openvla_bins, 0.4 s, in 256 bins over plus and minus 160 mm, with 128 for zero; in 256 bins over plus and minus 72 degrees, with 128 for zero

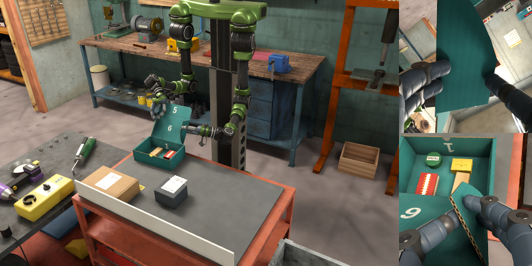R -252 -91 2015, -13 97 -19, -96 -8 28, 0, tips 0 -6 143, 12 5 146, -12 17 147. L -73 -23 1920, -83 -11 54, -52 -20 -83, 40, tips 0 29 145, 12 -24 146, -12 -31 145. Base. Camera 1968, -4 -86 -52

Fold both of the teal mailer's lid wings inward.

128 128 128 128 128 128 0 128 128 128 128 128 128 128 128 128 128 127 130 128 127 128 48 128 125 127 128 130 127 128 131 127 128 128 128
